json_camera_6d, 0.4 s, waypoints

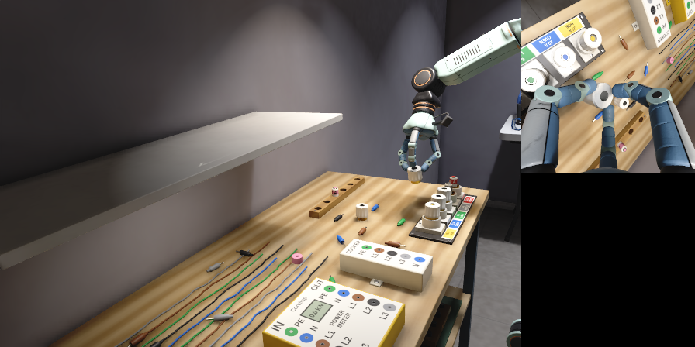R 429 -23 1106, -24 95 -19, -97 -22 12, 29, tips 0 -25 146, 13 7 143, -23 14 146. Base. Camera 514, -9 -95 -30
{"arm": {"position": [0.429, -0.023, 1.106], "rotation": [-0.074, -0.217, -0.973, -0.968, -0.219, 0.123], "gripper": 0.029, "thumb": [0.000, -0.025, 0.146], "index": [0.013, 0.007, 0.143], "middle": [-0.023, 0.014, 0.146]}, "base": [0.000, 0.000, 0.000]}

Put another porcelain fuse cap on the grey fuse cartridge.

{"arm": {"position": [0.517, -0.045, 1.143], "rotation": [-0.017, -0.308, -0.951, -0.958, -0.267, 0.104], "gripper": 0.000, "thumb": [0.000, -0.011, 0.140], "index": [0.006, 0.003, 0.139], "middle": [-0.008, -0.002, 0.138]}, "base": [0.000, 0.000, 0.000]}
